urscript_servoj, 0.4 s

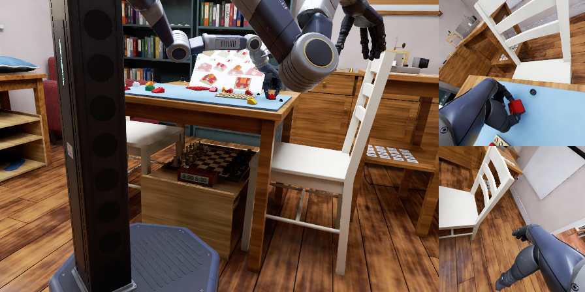R joints 60 47 -44 114 32 -106 21, 464 -344 929, 0 0 -100, 97 -26 0, 96, tips 15 -12 123, 21 106 124, 4 106 125, -13 107 122, -28 104 102. L joints 14 54 -51 53 31 -57 12, 679 103 751, 0 1 -100, -97 25 0, 13, tips 15 -26 124, 16 -66 125, 7 -43 67, -10 -40 60, -21 -40 55. Torso joints 496. Base. Camera -354 -759 912, 63 72 -30, 76 -64 5
servoj([1.0424, 0.8242, -0.7674, 1.9889, 0.5617, -1.8454, 0.3704]) # right
rq_move(0) # right
set_thumb([0.015, -0.012, 0.123]) # right
set_index([0.021, 0.106, 0.124]) # right
set_middle([0.004, 0.106, 0.125]) # right
set_ring([-0.013, 0.107, 0.122]) # right
set_little([-0.028, 0.104, 0.102]) # right
servoj([0.2402, 0.9391, -0.8899, 0.9271, 0.5438, -0.9908, 0.2179]) # left
rq_move(220) # left
set_thumb([0.015, -0.026, 0.124]) # left
set_index([0.016, -0.066, 0.125]) # left
set_middle([0.007, -0.043, 0.067]) # left
set_ring([-0.010, -0.040, 0.060]) # left
set_little([-0.021, -0.040, 0.055]) # left
set_torso([0.496])
set_base([0.000, 0.000, 0.0000])

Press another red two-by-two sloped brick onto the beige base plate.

servoj([0.2546, 0.9409, -0.8824, 1.0397, 0.4404, -1.1172, 0.3985]) # left
rq_move(255) # left
set_thumb([0.020, -0.066, 0.105]) # left
set_index([0.023, -0.026, 0.104]) # left
set_middle([0.007, -0.043, 0.064]) # left
set_ring([-0.010, -0.042, 0.057]) # left
set_little([-0.021, -0.041, 0.053]) # left
